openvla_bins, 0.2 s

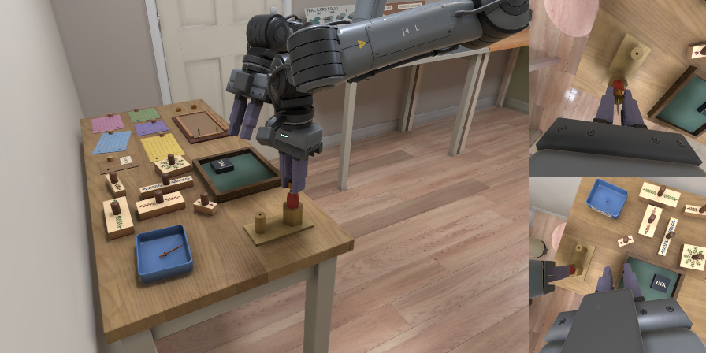R -52 -94 762, -28 95 12, -82 -30 49, 22. L 55 12 703, 3 86 50, -70 -35 63, 17. Base. Camera 463, -3 -86 -50

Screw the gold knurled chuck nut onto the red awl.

128 128 128 128 128 128 60 128 128 128 131 201 170 1 128 128 128
